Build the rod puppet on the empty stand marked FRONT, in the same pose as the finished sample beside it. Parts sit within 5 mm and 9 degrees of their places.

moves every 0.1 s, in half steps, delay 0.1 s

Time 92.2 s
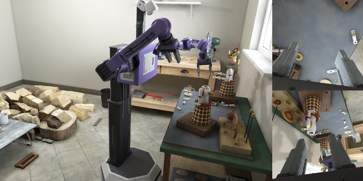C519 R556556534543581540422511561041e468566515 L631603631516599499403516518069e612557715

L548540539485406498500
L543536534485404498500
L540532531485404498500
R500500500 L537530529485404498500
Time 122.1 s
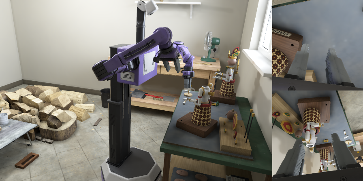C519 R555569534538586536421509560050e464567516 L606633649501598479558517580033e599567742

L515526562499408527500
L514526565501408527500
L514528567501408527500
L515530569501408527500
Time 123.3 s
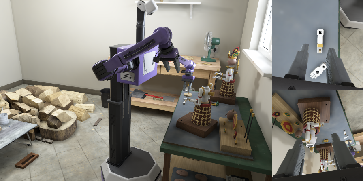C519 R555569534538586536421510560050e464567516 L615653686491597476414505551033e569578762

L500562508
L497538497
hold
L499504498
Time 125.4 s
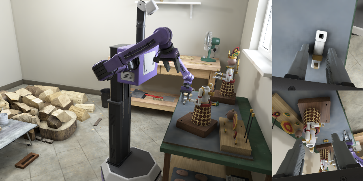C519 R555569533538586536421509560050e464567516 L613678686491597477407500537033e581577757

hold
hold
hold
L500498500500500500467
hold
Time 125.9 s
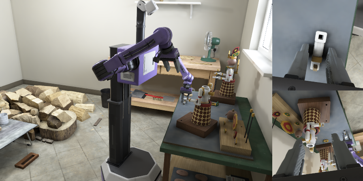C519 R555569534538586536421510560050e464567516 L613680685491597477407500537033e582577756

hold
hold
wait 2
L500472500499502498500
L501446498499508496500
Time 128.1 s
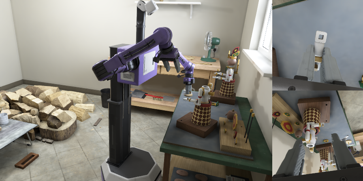C519 R555569534538586536421510560050e464567516 L615652668501597478573514567016e582576756

L501480475505594472500
L503480474505594472500
L503480474505594472500
L503480474507594473500
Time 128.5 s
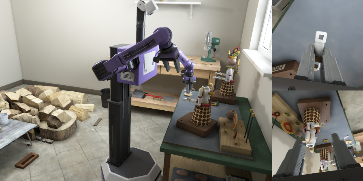C519 R555569534538586536421510560050e464567516 L615648664505597478599498517016e586574754

L501480475507594473500
L501480475509596473500
L503480474509596473500
L503480472509594473500e522492483
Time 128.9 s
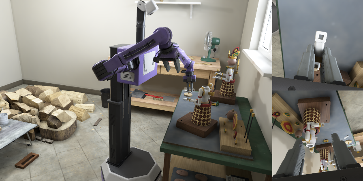C519 R555569534538586536421510560050e464567516 L615645660509597479590483460016e590572751

L503480472510594475500e522494482
L503478472512594474500
L504478470512594474500
L504478468513594473500
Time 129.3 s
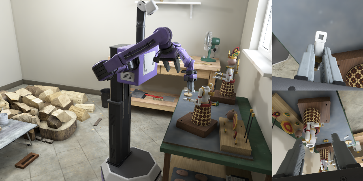C519 R555569534538586536421510560050e464567516 L616641655512597479551476417016e594570747

L503476466513594473500
L503474466513594473500
L503472464514594475500
L503472460516594475500e529482461
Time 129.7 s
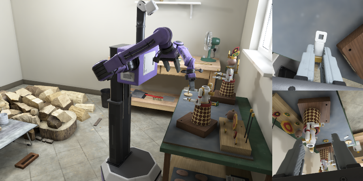C519 R555569533538586536421510560050e464567516 L617637649515597480494480402016e598567742

L504468453516590475500e531482456
L503464443514584477500e535476445
L504450424512562484500e542466426
L504438401508540490500e546454402
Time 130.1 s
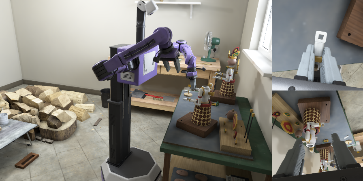C519 R555569534538586536421510560050e464567516 L617631640518596480443494418016e604564735

L505426376503520495500e545446378
L507422361e536440368
L506428357e526450362
L505446366e516464371
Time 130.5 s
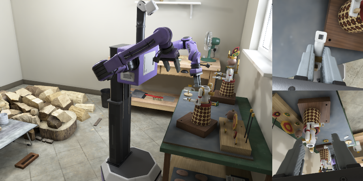C519 R555569533538586536421509560050e464567516 L618619619518596481433498426016e611555716

L504480393e511488395
L502514425
L503536460
L504542484
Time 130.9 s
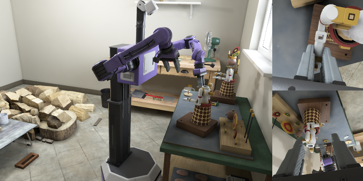C519 R555569533538586536421509561050e464567516 L619616601518596481433498426016e614551696

L504530499
hold
hold
hold
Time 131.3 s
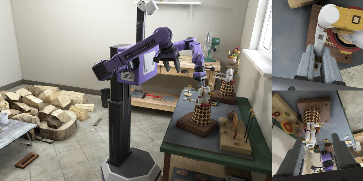C519 R555569534538586536421509560050e464567516 L619621600518596480433497426016e614553694

hold
hold
hold
L501500502
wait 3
L498510501
L496518501502502501500
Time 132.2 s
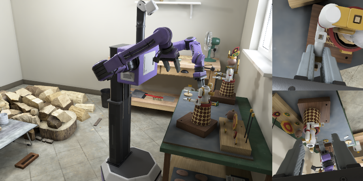C519 R555569533538586536421509560050e464567516 L619621600518596480433497426016e614553694

L496524501
L498522501
hold
L500508500
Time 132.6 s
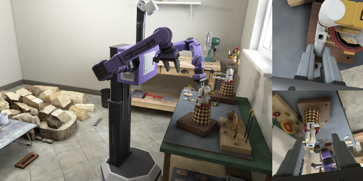C519 R555569533538586536421509560050e464567516 L619625600518597481432498426016e615554693

L500502500
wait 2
L500504500
L500510500
L500514500
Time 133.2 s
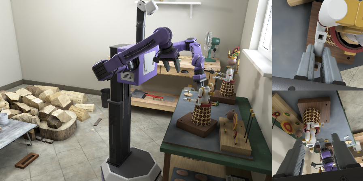C519 R555569533538586536421509560050e464567516 L619625600518597481432498426016e615555693

L500514500
hold
L500504500500500500513
hold
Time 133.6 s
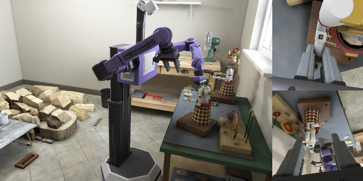C519 R555569533538586536421509560050e464567516 L619628600518597481432498426016e615555692

hold
hold
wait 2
L495476505e498494509
L491452511500498500500e497486518
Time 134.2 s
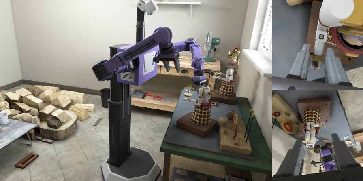C519 R555569533538586536421509560050e464567516 L619628600518597481432498426029e615555692

L488432524499494502500e492472531
L488428541497484505510e487464545
L494448570495462512500e485470573
L502474597492440517500e482484600
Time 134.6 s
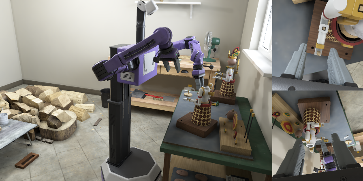C519 R555569533538585536421509560050e464567516 L617617605517597481437496423039e614552697

L508502612490422524500e478500610
L510518613489412528500e475510606
L512524603490406530500e473516597
L511526592491404529500e471518585
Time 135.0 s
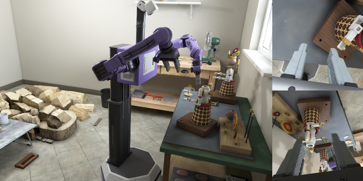C519 R555569534538586536421510560050e464567516 L618616623513597481478484404039e610550715

L508528583493404529500e471518574
L507528579495404528500e471520566
L509526576497404528500e470522564
L508526575499404527500
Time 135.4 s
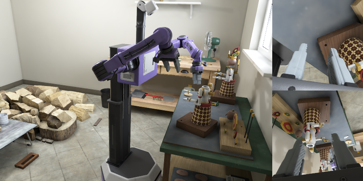C519 R555569533538585536421509560050e464567516 L620621638507598482537481409039e605554729

L509526570499404525500
L508526568501404525500
L508526566501406525500
L508526566503406526500
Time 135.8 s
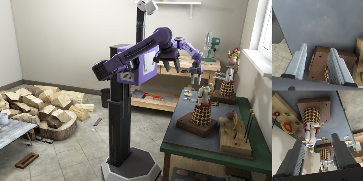C519 R555569534538586536421509560050e464567516 L621625650502599484583489446039e600558739

L508526566503404526500
L508526566505404526500
L508526566507404525500
L507526564509406525500
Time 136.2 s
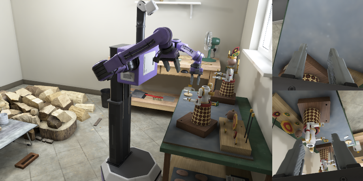C519 R555569534538586536421509560050e464567516 L623630662496599484600504500039e594563746

L507528564509406525500
L508530566511404524500
L508532568513404523500
L508532568515404523500
